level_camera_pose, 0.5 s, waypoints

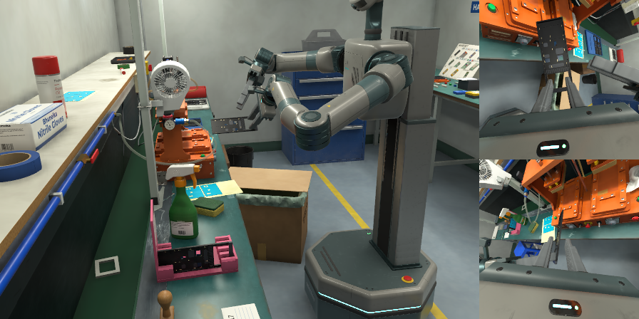R -10 381 1783, -43 66 -61, -9 64 76, 31. L 35 444 1719, -39 68 62, -9 -70 71, 32. Base. Camera 632, -1 33 94, 100 3 0
R498595696457566439491564576031 L509611680461568562491430571032 B500500500

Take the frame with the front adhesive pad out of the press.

R496597694457566439491564576031 L513610680461561569493423564042
